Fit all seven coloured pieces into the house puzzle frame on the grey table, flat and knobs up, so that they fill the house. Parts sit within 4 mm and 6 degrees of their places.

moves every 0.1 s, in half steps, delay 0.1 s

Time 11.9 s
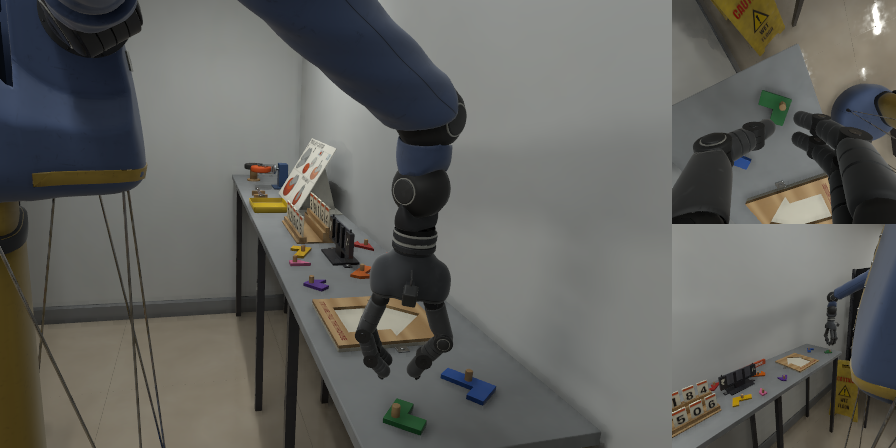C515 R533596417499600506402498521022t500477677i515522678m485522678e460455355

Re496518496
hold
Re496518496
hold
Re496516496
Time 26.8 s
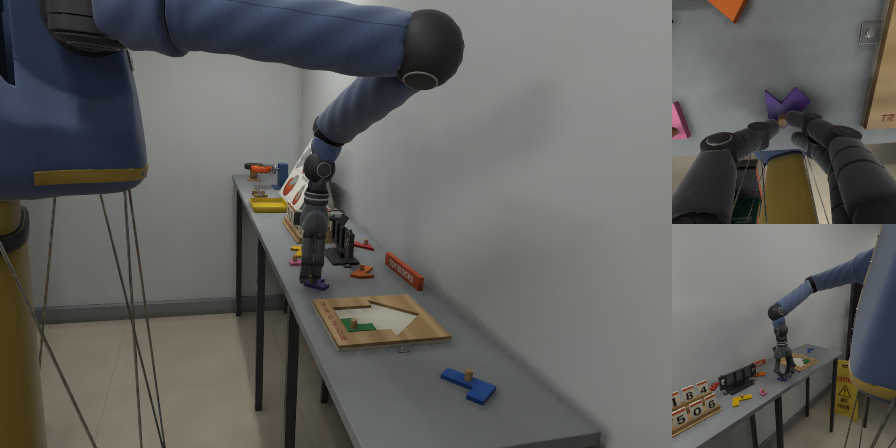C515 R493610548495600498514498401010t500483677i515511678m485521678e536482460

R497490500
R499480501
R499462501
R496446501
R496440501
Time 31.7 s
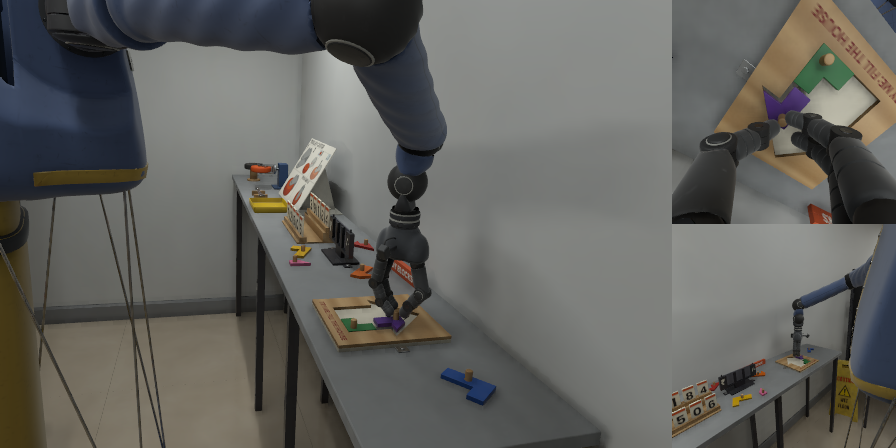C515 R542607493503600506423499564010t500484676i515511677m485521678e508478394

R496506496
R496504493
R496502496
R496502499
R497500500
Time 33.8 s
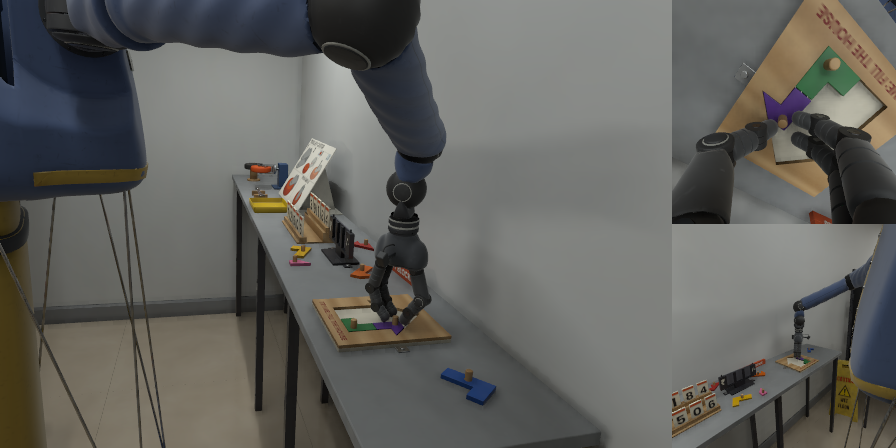C515 R542609491503600506423499564017t500480676i515520678m485521678e508479393

R488434517500494500500
R468438548500484500500e517482523
R447458583499472501500e540486553
R436478607499464501500e554496576
R433492612499460501500e557506587
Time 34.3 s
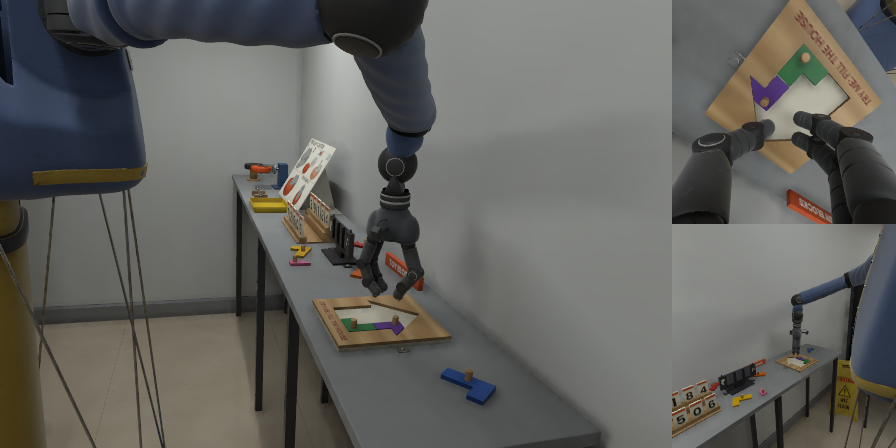C515 R532597507502600506412499548022t500477676i515521678m485521678e515475403

R432498608499456501500e555506594
R429498608500452500500e552504600
R431498607501450501500e548504604
R429498608501448501500e544510611
R432500608500448500500e541510616
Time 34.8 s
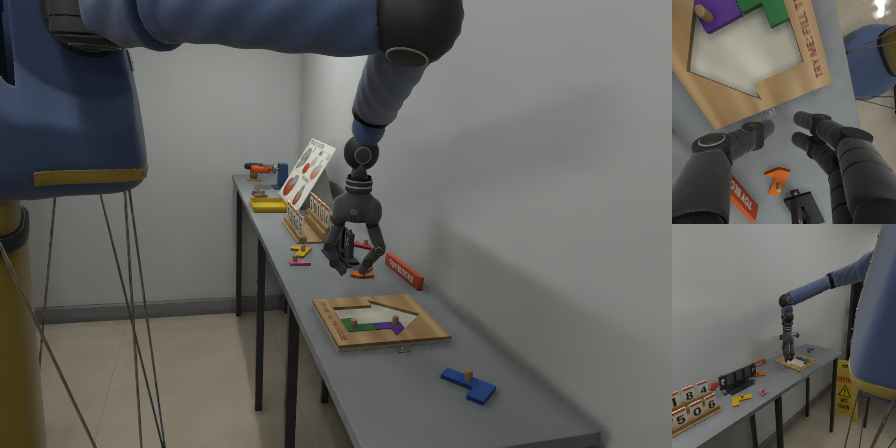C515 R514597537499600505400499503022t500476676i515522678m485522678e530476433

R432500608500448500500e537504624
R431500609501448501500e528510626
R432496611501448501500e521508630
R436498610500448500500e515506633
R442500612500450500500e508508632
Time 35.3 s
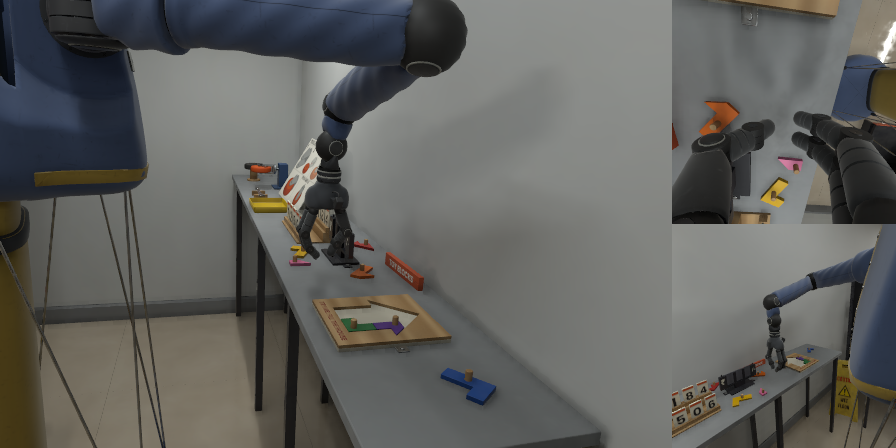C515 R496598568496600504411498455022t500476676i515522678m485522678e538477471

R453498618501452501500e500504632
R462494621501454501500e493498630
R472494617500460500500e487498621
R480494614501464499500e483494612
R489494600501470499500
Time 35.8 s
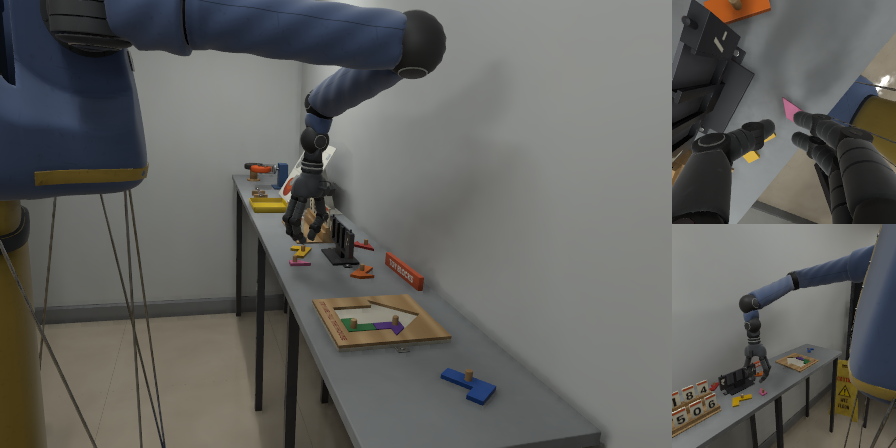C515 R487597600495600501437498422022t500476676i515522678m485522678e535476508

R492492581501478499500
R492494558503486500500
R494496540503492500500
R497496520501496499500
hold
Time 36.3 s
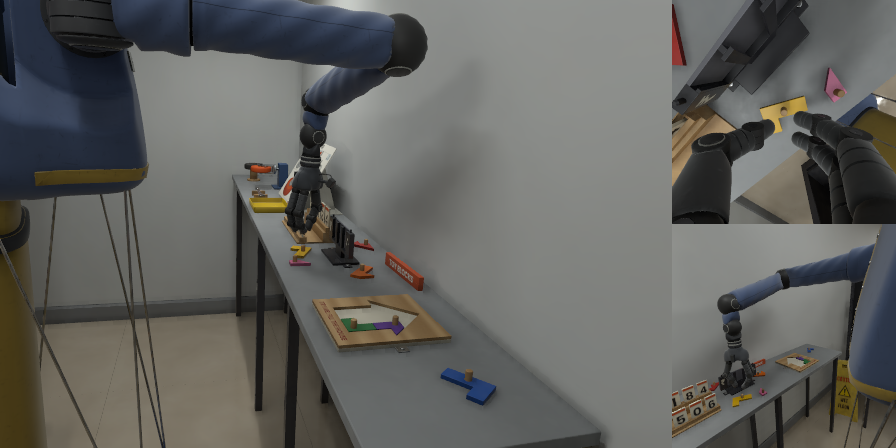C515 R486597615495600501448498415022t500476676i515522678m485522678e532475521

hold
hold
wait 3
R499500499
hold
hold
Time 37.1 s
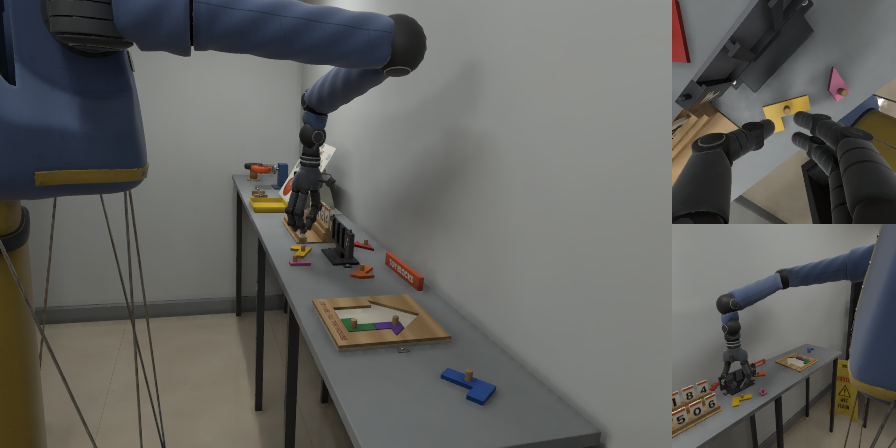C515 R486597615495600501448498415022t500476676i515522678m485522678e532476521

hold
R492530497t500501500m500498500
R486562494t500504499i500497500m500496499
R489562494t500501500i500499500m500499500
R494544497t500503499i500497499m500497499
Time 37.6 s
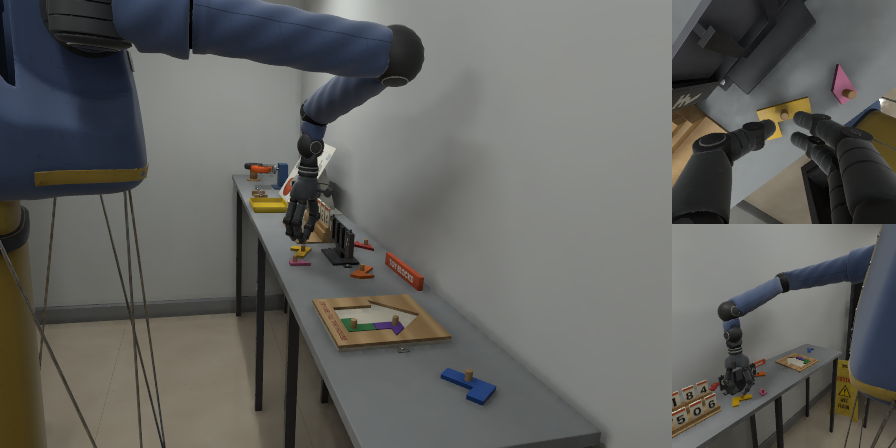C515 R485607614495600501448498415018t500479676i515520678m485519678e531483522

R496524499t500499500i500501500m500501500
R497506500t500499501
Ri500501501
hold
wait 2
Rt500504500i500497500
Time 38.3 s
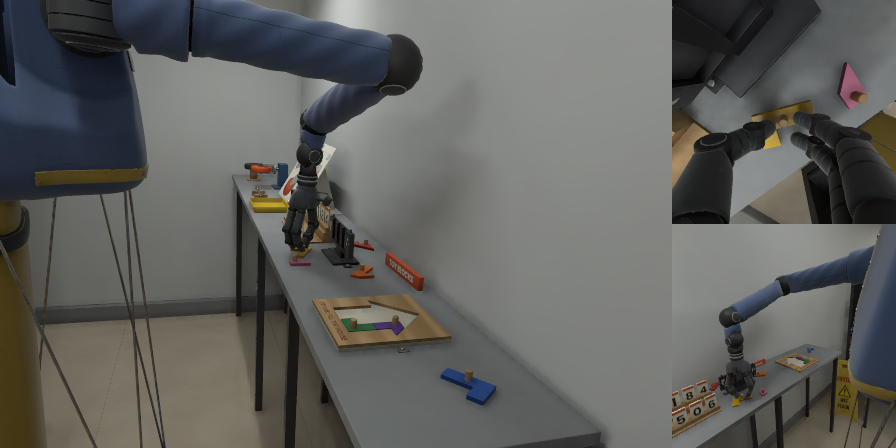C515 R484610614495600501448498415020t500478677i515521678m485520678e531485522

hold
Rt500505500
Rt500504500i500497500
Ri500496500
hold
Ri500496500
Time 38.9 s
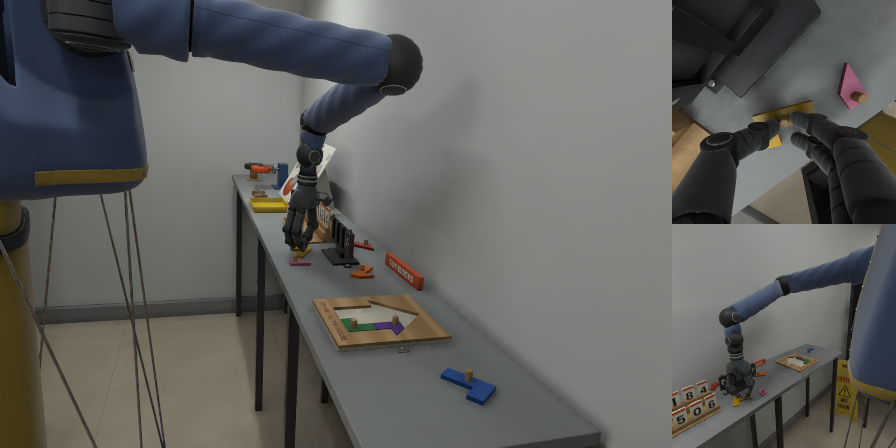C515 R484610614495600501448498415011t500484677i515515678m485520678e531485522

Ri500495499
Ri500495499
Ri500494498
Rt500500499i500494498
Rt500501498i500494497
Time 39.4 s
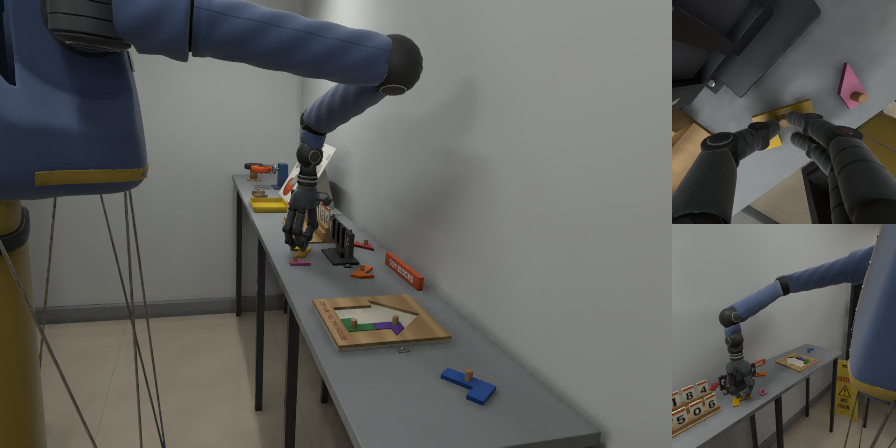C515 R484610614495600501448498415010t500483677i515512678m485520678e531485522

Rt500502498i500494497
R497490500t500504498i500494497
R497480500t500505498i500495498
R499462501e503476497
R496446501e503464500
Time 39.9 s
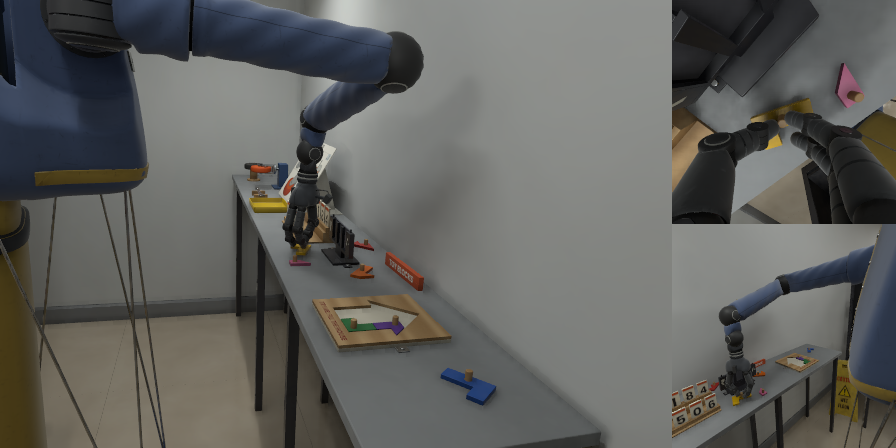C515 R485606613495600501448499415010t500483676i515510677m485520678e531482521

R496440501e504462493
R496446501
R497468500
hold
hold
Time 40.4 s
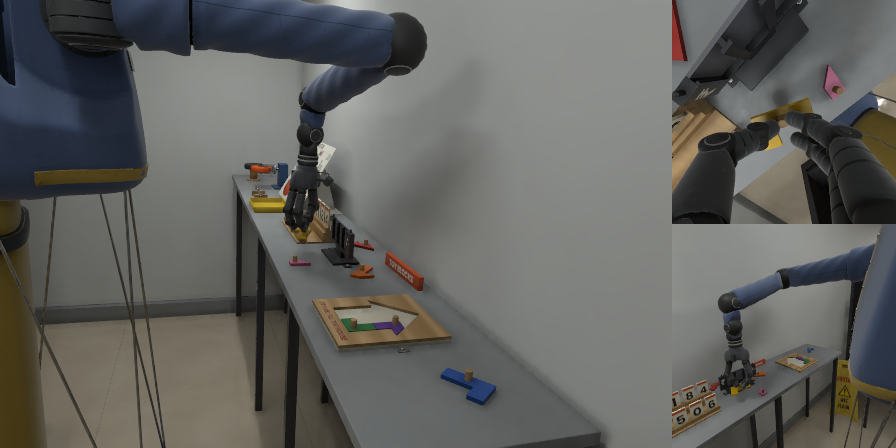C515 R484596613495600501448499415010t500483676i515510677m485520678e532475521

R497498503
hold
hold
R513484459500508500500
R532472418500518500500
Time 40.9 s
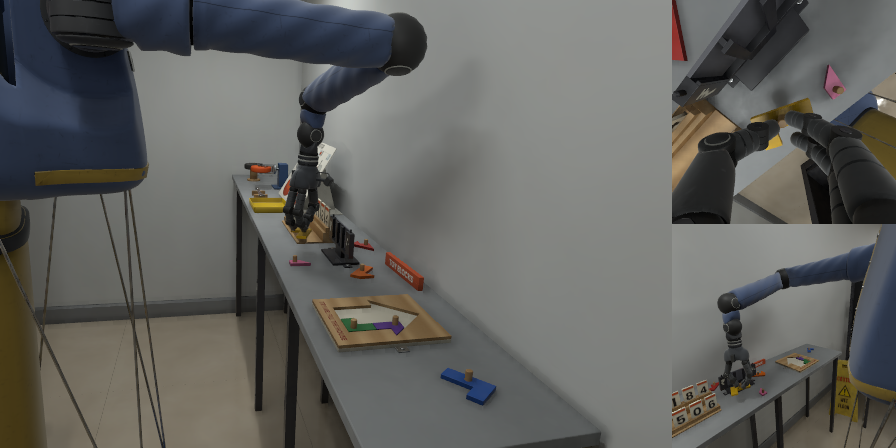C515 R486595610495600501446498416010t500483676i515510677m485520678e533474517

R542470392500526500500
R544476382499528501500e521484370
R545478383499532501500e516484364
R545478386499536501500e509486360
R545480383497538500500
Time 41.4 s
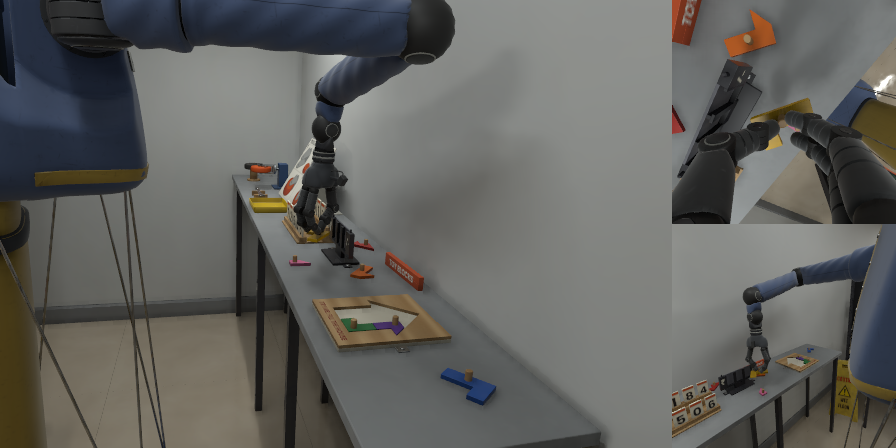C515 R499588579495600503424498435010t500483676i515510677m485520678e538470481

R545480383497538500500
R545488383497538500500
R548490380499540499500
R547498379499540499500e466498360
R544504382499538501500e461498362
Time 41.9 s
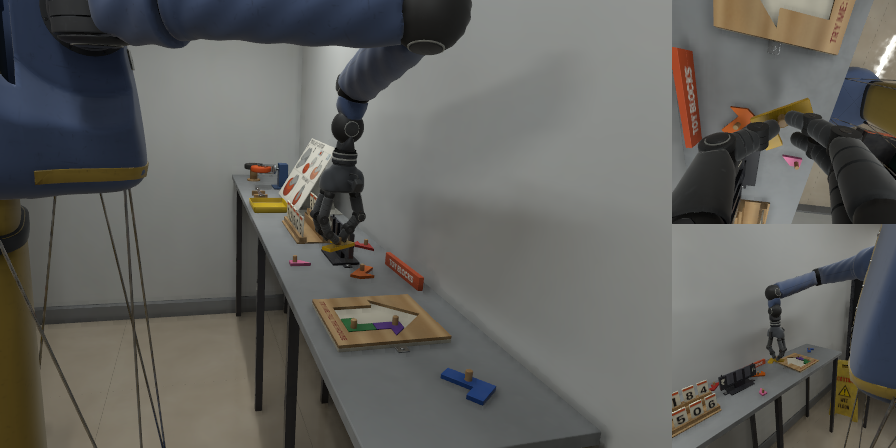C515 R512586546497600505405499468010t500483676i515510677m485520678e533469441

R547506382499538501500e452506365
R547508385497536500500e449508376
R545512383499534499500e441510382
R545514383499532499500e438510385
R542522389499528499500e440512402
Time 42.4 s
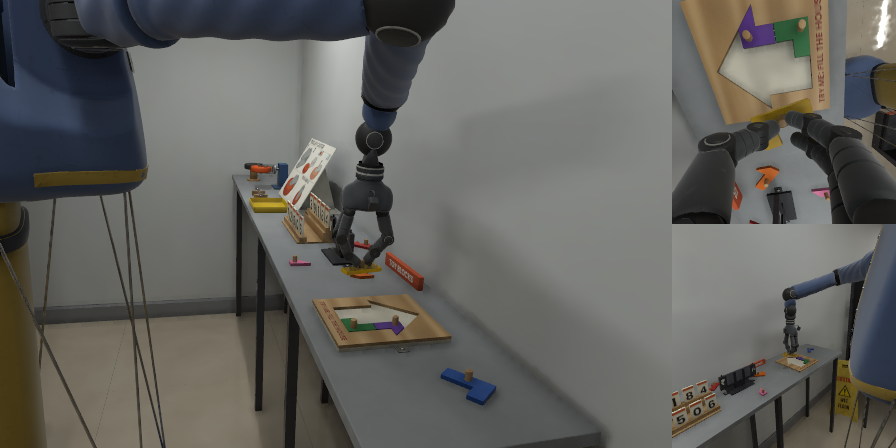C515 R527590510498600505400498504010t500483676i515510677m485520678e517471407

R538534401499524499500
R523548435499514499500
R510556470499506499500
R504548493
R499532499
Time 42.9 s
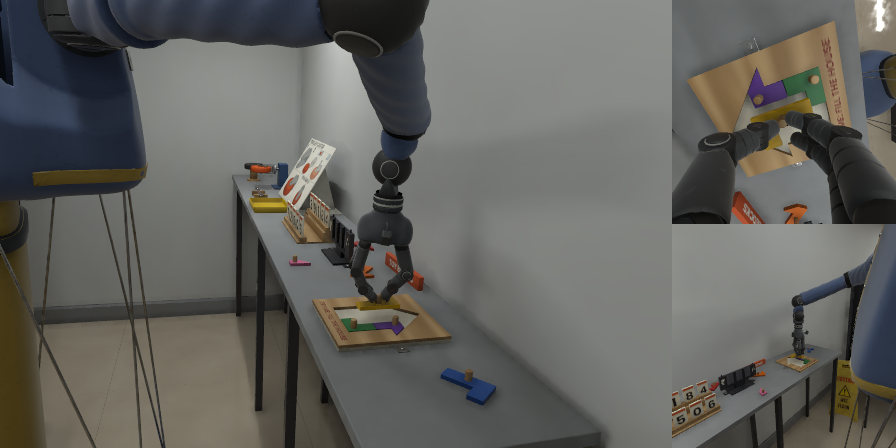C515 R532603497498600505401498513010t500483676i515510677m485520678e510476397

R496516501
hold
R497498500
hold
hold
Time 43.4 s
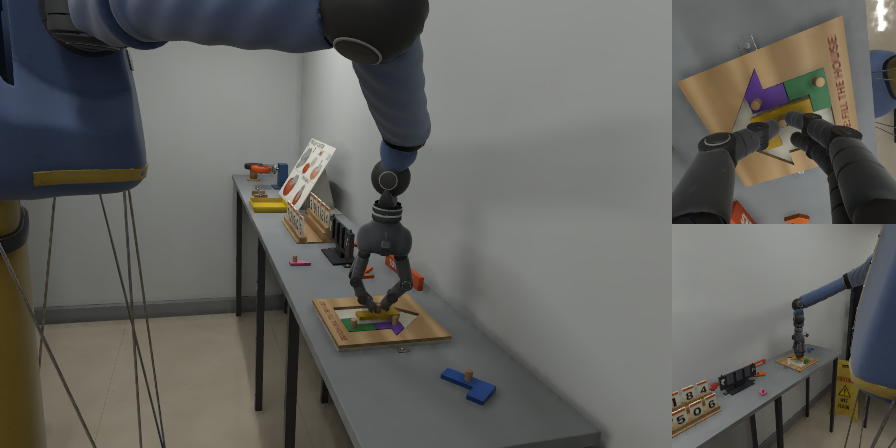C515 R532605497499600505401498513010t500483676i515510677m485520678e510477397

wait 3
R496496501
hold
hold
R499496501
hold
hold
R497498500501500501500
R497500500501502504500
